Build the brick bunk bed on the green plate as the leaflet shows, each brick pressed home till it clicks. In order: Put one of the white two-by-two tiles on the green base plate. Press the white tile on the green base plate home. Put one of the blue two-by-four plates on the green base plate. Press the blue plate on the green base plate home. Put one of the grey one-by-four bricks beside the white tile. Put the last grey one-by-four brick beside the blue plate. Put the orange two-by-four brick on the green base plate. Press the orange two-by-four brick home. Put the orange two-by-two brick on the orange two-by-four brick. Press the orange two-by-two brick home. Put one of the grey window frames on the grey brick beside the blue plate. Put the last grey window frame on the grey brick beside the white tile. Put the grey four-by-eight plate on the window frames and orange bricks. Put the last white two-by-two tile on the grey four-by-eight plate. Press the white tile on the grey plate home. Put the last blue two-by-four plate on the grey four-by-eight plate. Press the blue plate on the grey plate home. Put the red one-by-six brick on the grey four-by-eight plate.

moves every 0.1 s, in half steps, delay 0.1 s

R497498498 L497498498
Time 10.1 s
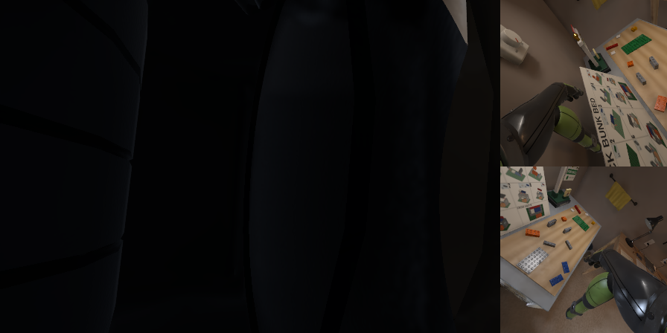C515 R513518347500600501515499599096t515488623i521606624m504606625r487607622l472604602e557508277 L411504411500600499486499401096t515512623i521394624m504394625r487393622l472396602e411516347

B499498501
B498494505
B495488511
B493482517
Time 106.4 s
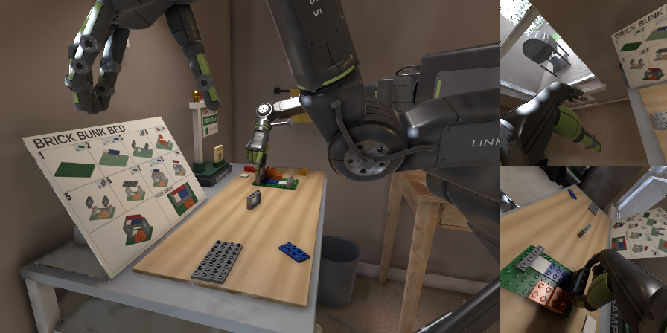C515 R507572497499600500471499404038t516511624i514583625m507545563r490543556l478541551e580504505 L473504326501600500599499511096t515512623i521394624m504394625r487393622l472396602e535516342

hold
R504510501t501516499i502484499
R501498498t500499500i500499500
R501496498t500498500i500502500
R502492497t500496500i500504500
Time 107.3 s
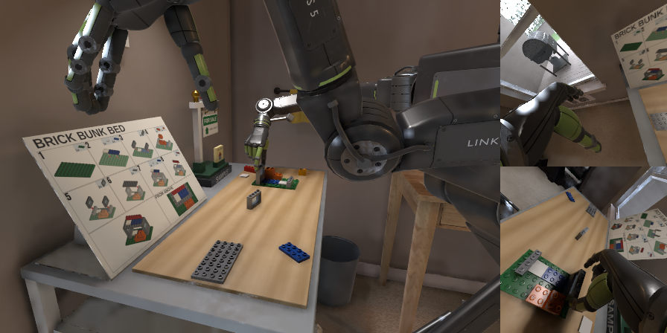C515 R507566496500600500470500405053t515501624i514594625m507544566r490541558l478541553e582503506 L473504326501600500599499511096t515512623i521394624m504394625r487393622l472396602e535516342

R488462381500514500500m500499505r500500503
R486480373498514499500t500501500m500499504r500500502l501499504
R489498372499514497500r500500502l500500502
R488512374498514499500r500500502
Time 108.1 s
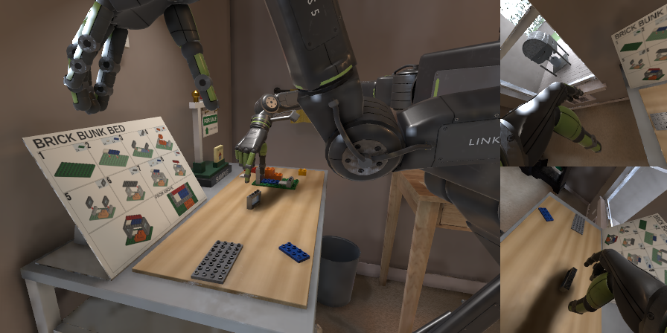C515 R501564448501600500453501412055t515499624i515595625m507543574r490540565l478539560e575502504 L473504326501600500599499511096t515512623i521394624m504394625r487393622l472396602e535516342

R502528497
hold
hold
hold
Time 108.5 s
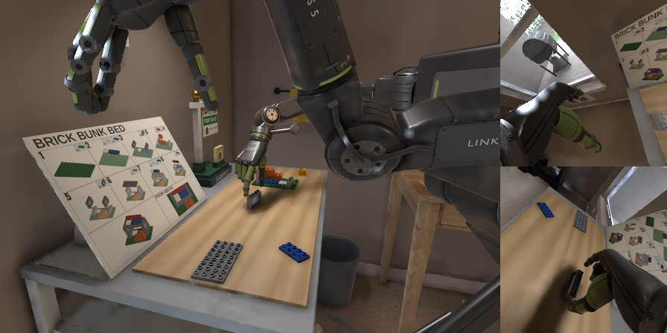C515 R501571446500600500452500412055t515499624i515595625m507543574r490540566l478539560e573503503 L473504326501600500599499511096t515512623i521394624m504394625r487393622l472396602e535516342

R501514498t501512500i500487500
R499530497500498500500
R501532498t500512500i500487500
R500524500t500504500i500499500
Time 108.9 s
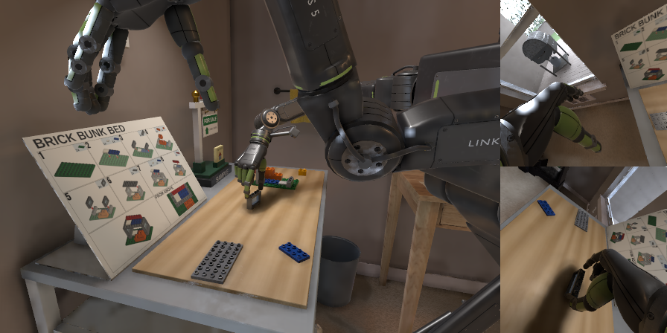C515 R501575446500600500452500412042t515507624i515585625m507543574r490540566l478539560e572504503 L473504326501600500599499511096t515512623i521394624m504394625r487393622l472396602e535516342

R503514499t500509500i501489500m500500499r500500499l500500499
Rt501521498i502477497m500500497r500500497l501500497
Rt502530495i503468494
Rm500500497r500500497
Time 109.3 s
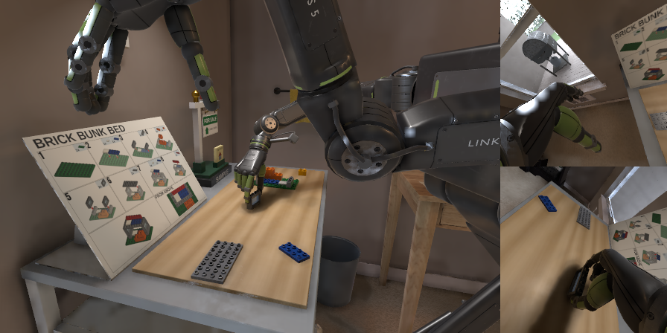C515 R500578446500600500453500412039t515509624i515583625m507543573r490540565l478539559e571505503 L473504326501600500599499511096t515512623i521394624m504394625r487393622l472396602e535516342

Rt502531494i503468493m500500497r500500497l501500497
R503494499m500500497
R508476506m500500497r500500497
R517454518m500500497r500500497l500500498
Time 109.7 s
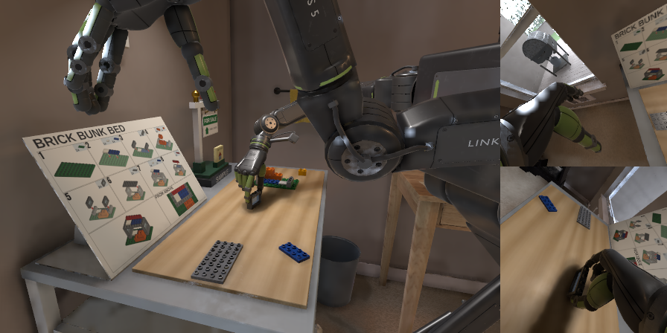C515 R501578446500600500453500412038t515510624i515582625m507543569r490540561l479539555e571505503 L473504326501600500599499511096t515512623i521394624m504394625r487393622l472396602e535516342

R541452547500496500500
R563464575500490500500m500500497r500501498l500501498
R573474592500488500500
R575482593500488500500
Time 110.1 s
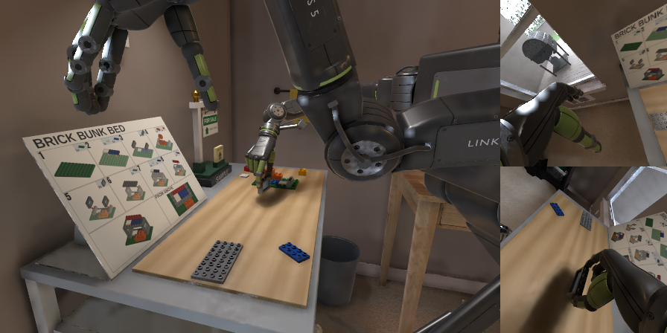C515 R510569459500600500457500410038t515510624i515582625m507543566r491540558l479540553e583503506 L473504326501600500599499511096t515512623i521394624m504394625r487393622l472396602e535516342

R573486592500486500500m500501498r499501499l500501499
R573488592502486501500
R571488588503488499500e567506497 Le500500500
R562492577501490498500t503531494m500501499r500501499l500501499
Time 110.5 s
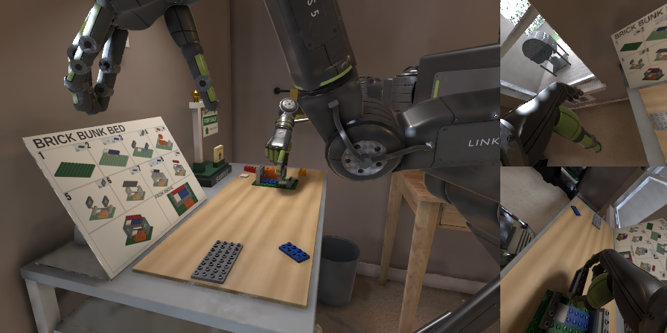C515 R526566479499600500466500406038t515510624i515582625m507544563r490541557l479541552e602502508 L473504326501600500599499511096t515512623i521394624m504394625r487393622l472396602e535516342

R542508552501492498500
R521522526
R509516508
hold
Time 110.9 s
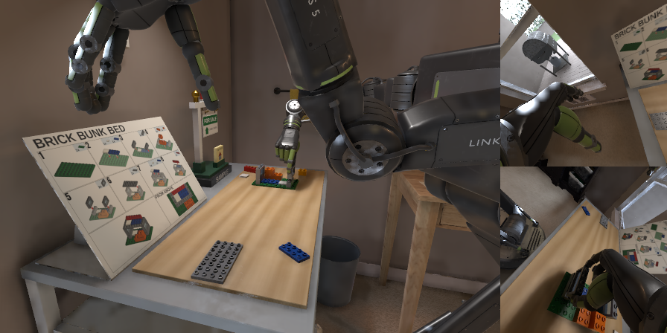C515 R534569489500600500470500405038t516510624i515582625m507545563r490542556l478542551e609503507 L473504326501600500599499511096t515512623i521394624m504394625r487393622l472396602e535516342

R501498498
hold
hold
R499500497500498500500
R497500498
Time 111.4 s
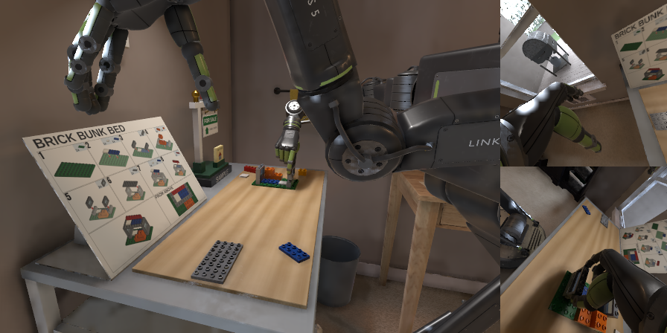C515 R534569489500600500470500405038t516510624i515582625m507545563r490542556l478542551e609503507 L473504326501600500599499511096t515512623i521394624m504394625r487393622l472396602e535516342

R498502496500498500500
R499504497
hold
R500500500
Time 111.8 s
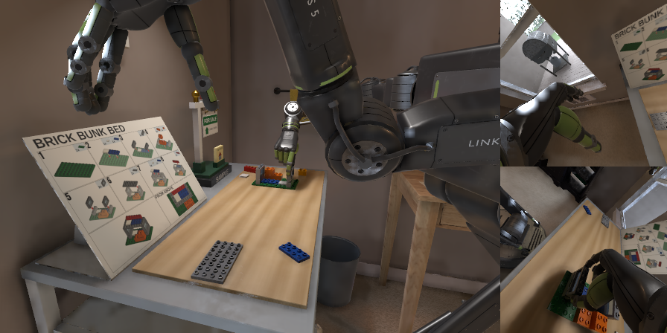C515 R533570489500600500471500404038t516510624i515582625m507545563r490542556l478542551e608503507 L473504326501600500599499511096t515512623i521394624m504394625r487393622l472396602e535516342

R501498498
R503498495
R504498498
R504498501
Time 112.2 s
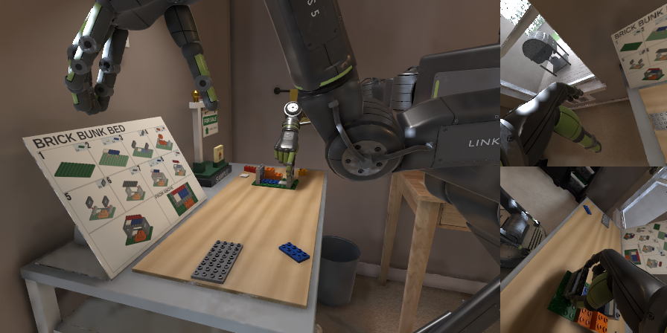C515 R533570489500600500471500404038t516510624i515582625m507545563r490542556l478542551e608503507 L473504326501600500599499511096t515512623i521394624m504394625r487393622l472396602e535516342

hold
R501500498
R501504498
R503508499
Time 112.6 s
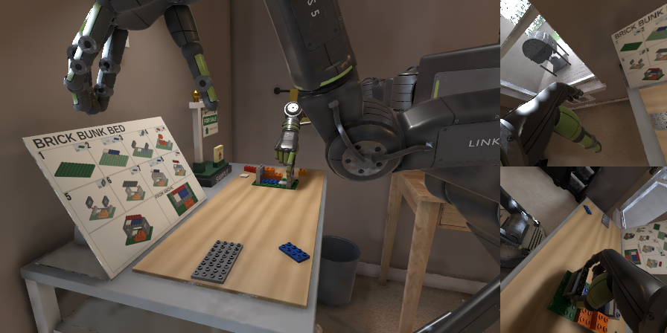C515 R533571489500600500471500404038t516510624i515582625m507545563r490542556l478542551e608503507 L473504326501600500599499511096t515512623i521394624m504394625r487393622l472396602e535516342

R503512499
R504516501
R504518501
R504520501
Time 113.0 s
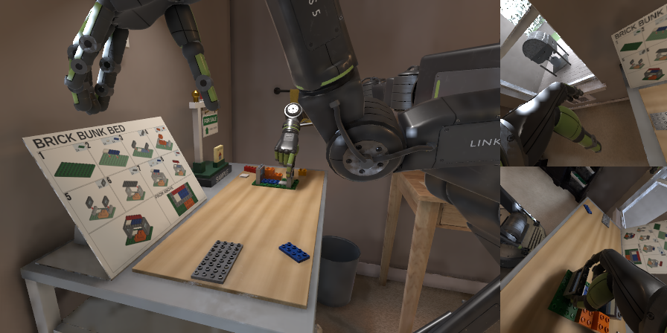C515 R533572489500600500471500404038t516510624i515582625m507545563r490542556l478542551e607503507 L473504326501600500599499511096t515512623i521394624m504394625r487393622l472396602e535516342

R505524503
R507526504
hold
R505524503
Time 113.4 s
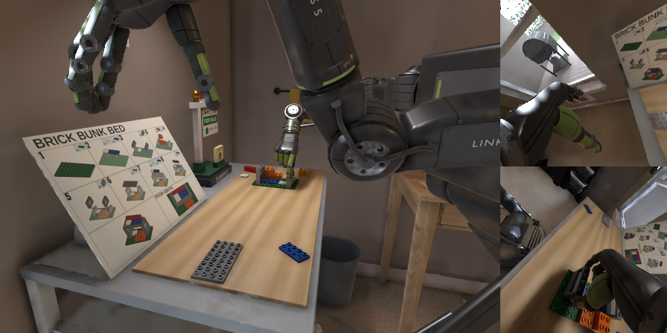C515 R534572489499600500471500404038t515511624i515582625m507545563r490542556l478542551e607503507 L473504326501600500599499511096t515512623i521394624m504394625r487393622l472396602e535516342

hold
hold
R503510499t501523497i502476496r500501500
R501498498t500508500i500492500
R501498498t500499500i500501500r500499500
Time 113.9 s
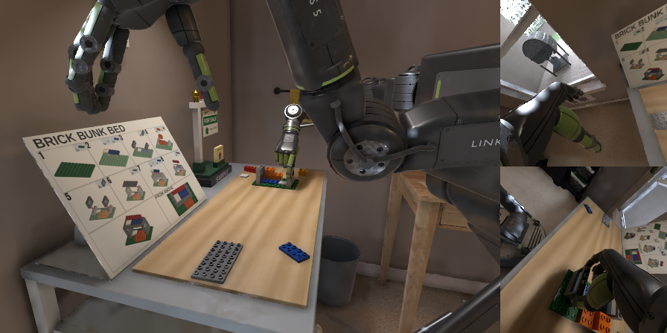C515 R534572489500600500471500404039t515510624i515583625m507545563r490542556l478542551e607503507 L473504326501600500599499511096t515512623i521394624m504394625r487393622l472396602e535516342

R499494497t500497500i500503500r500499500
R501472496499502502500t500495500i500504500
R499446487499504502500t500493500i501507500m500499505r500499504l500498504
R488428461499512502500t500495500i501505500m500499506l500499503
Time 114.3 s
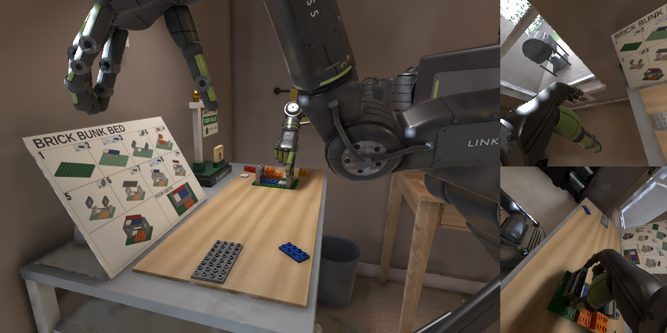C515 R533569489500600499470499405045t515506624i515587625m507545563r490542556l478542551e608503507 L473504326501600500599499511096t515512623i521394624m504394625r487393622l472396602e535516342

R478426440500520500500t500498500i500502500m500500506r500499507l501498506
R484452456500516500500t500501500m500500506l500500503
Rm500500505r500500504l500500503
R501498498m500499504l500500502
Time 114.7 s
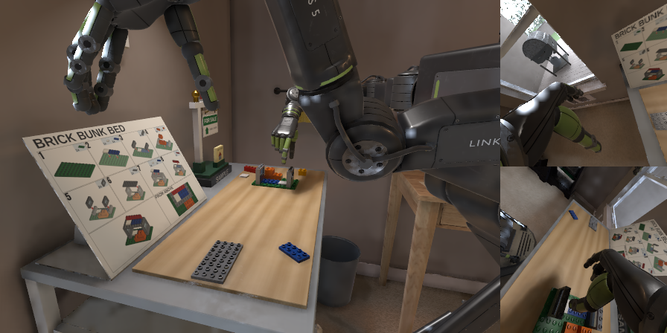C515 R529557480499600500460500408049t515503624i515590625m507544571r490540563l478540557e610502507 L473504326501600500599499511096t515512623i521394624m504394625r487393622l472396602e535516342

Rr500500502
hold
Rl500500501
hold
Rt499497501i500504501
Rt499491500i500510500
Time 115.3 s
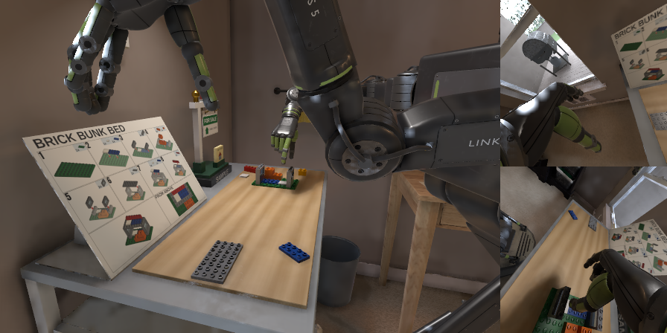C515 R529557480499600500460499408049t515503624i515590625m507543574r490540566l478540559e610502507 L473504326501600500599499511096t515512623i521394624m504394625r487393622l472396602e535516342

Rt500487499i501511499l501499500
Rt501488498i501510498
hold
Rl500500501
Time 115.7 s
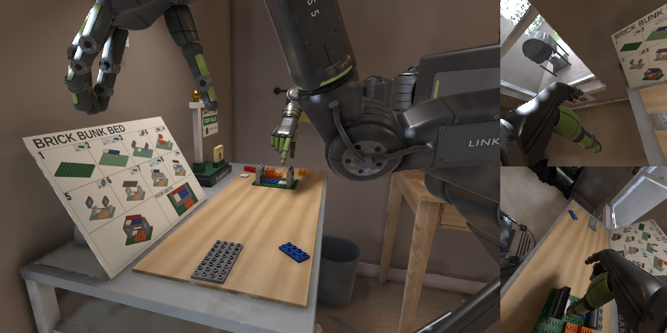C515 R529557480499600500460499408067t515491624i515602625m507543574r490540566l479539559e610502507 L473504326501600500599499511096t515512623i521394624m504394625r487393622l472396602e535516342

hold
Ri500501500
hold
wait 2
R486504467500514500500t499514502i499492502
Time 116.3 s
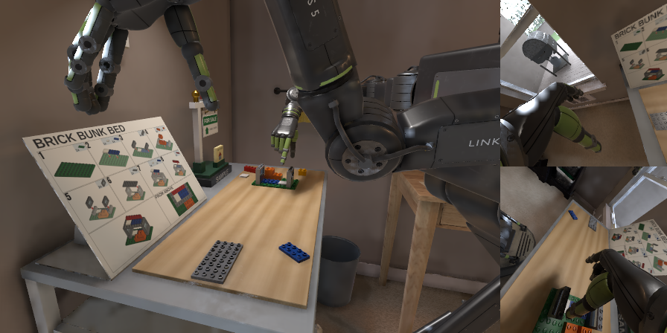C515 R529557480499600500460499408072t516488623i516606624m507543574r490540566l479539560e610502507 L473504326501600500599499511096t515512623i521394624m504394625r487393622l472396602e535516342

R471510432498526499500t499517500i499488502
R461514407498534499500t500516497i500488501e468500505
R457516395500540500500t500511491i500488495e455500506
R457518392500542500500t500504494i500490490e439500505
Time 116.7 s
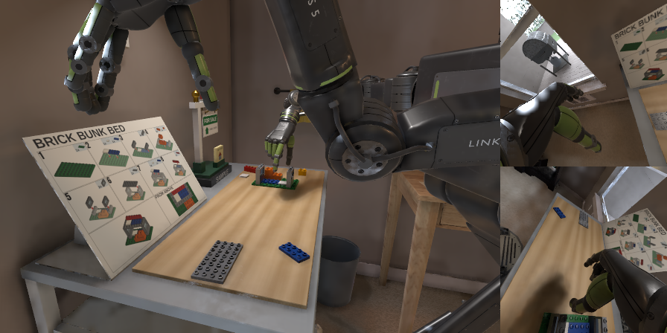C515 R522560465500600500442500418047t515506622i515593625m507543574r490540566l479539560e606502507 L473504326501600500599499511096t515512623i521394624m504394625r487393622l472396602e535516342

R458516397498540499500t500502495i500494493e428502500
R460516398498538499500t500502495i500497493
R460514398500538500500t500505497i500498501l500500499
R459514396500540500500t500502497i500499497
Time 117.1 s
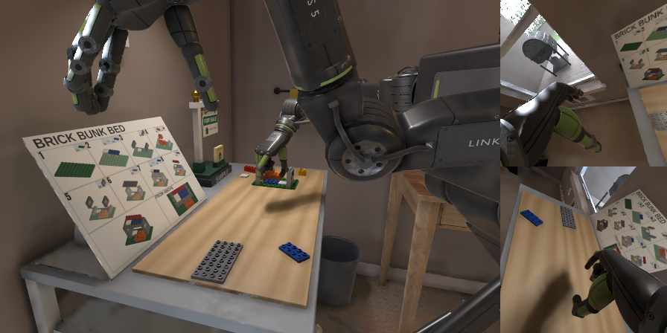C515 R513565443501600500421501439038t515510614i515583616m507543574r490540566l479539560e590502507 L473504326501600500599499511096t515512623i521394624m504394625r487393622l472396602e535516342

R456518393500542500500t500504499i500497500
R454520390500544500500t500507499i501493498m500500497r500500497l500500498e357520441
R452518388500544500500t500499499i500501498m500500501r500500501l500500501
R451516390500544500500r500500501
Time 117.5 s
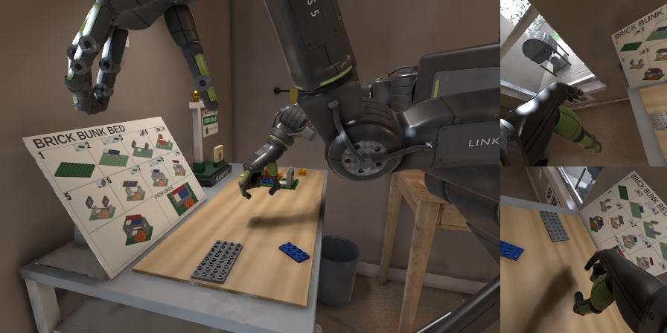C515 R502569420501600500406501466030t515516613i515578615m507543572r490540564l478539558e561507498 L473504326501600500599499511096t515512623i521394624m504394625r487393622l472396602e535516342

R454520390500544500500t500495500
R452520388502544501500i500501500e389530371
R452518388502544501500
R454516392499542502500
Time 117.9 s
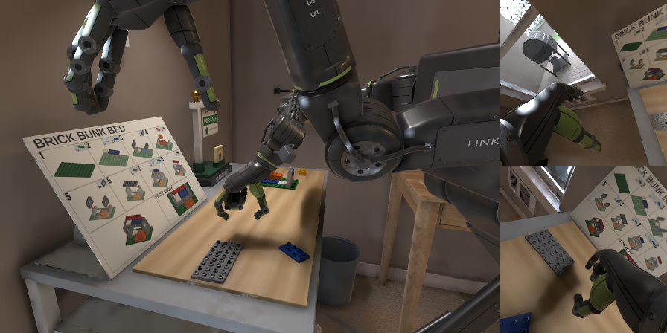C515 R493573399501600500400501494036t515511612i515582613m507543575r490540566l478539560e535513474 L473504326501600500599499511096t515512623i521394624m504394625r487393622l472396602e535516342

R460518398499540502500
R470522422500530500500
R483528453500516500500
R493524481499508502500
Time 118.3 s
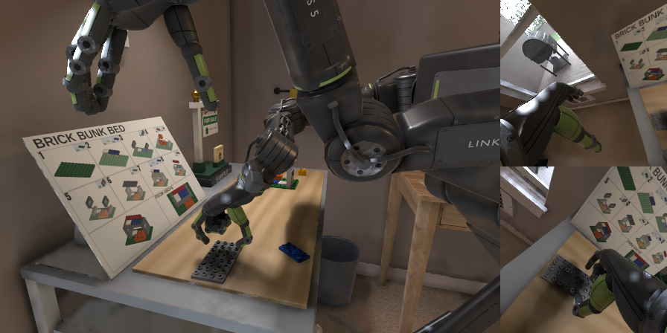C515 R483579377501600500403501524036t515511613i515582614m507543575r490540566l478539560e523520447 L473504326501600500599499511096t515512623i521394624m504394625r487393622l472396602e535516342

R501512496
hold
hold
hold
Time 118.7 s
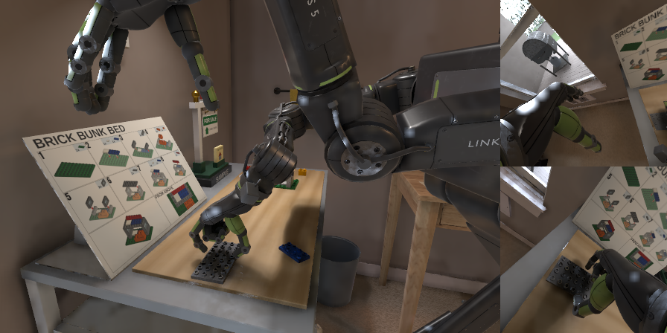C515 R482581376500600500404500526036t515511613i515582614m507543575r490540566l478539560e523522444 L473504326501600500599499511096t515512623i521394624m504394625r487393622l472396602e535516342

hold
hold
R502498501
Re498494499
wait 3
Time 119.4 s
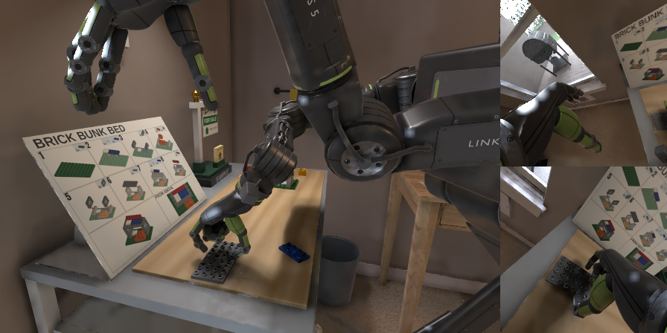C515 R482582376500600499404500526036t515511613i515582614m507543575r490540566l478539560e523521444 L473504326501600500599499511096t515512623i521394624m504394625r487393622l472396602e535516342

R501500498
R499504497
R498506499
R500506500502498501500
R503508499
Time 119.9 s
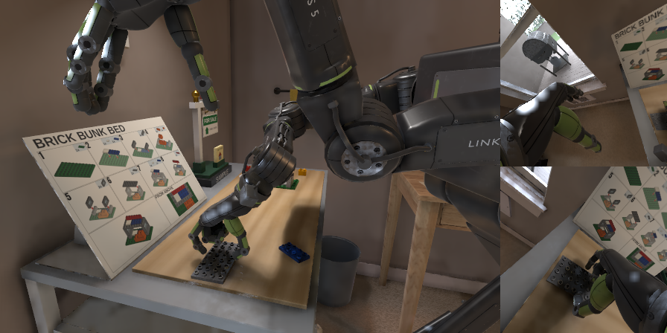C515 R482583376500600499403500526036t515511613i515582614m507543575r490540566l478539560e523522443 L473504326501600500599499511096t515512623i521394624m504394625r487393622l472396602e535516342

R503508499500500500500
R501506498
R501506498
R503506499
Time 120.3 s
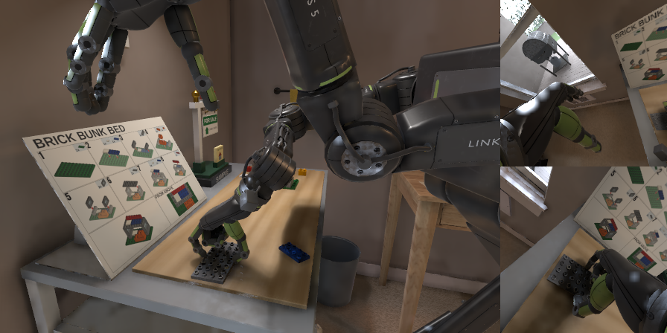C515 R482584376500600500403500526036t515511612i515582614m507543575r490540566l478539560e523523443 L473504326501600500599499511096t515512623i521394624m504394625r487393622l472396602e535516342

R503496499
hold
hold
hold
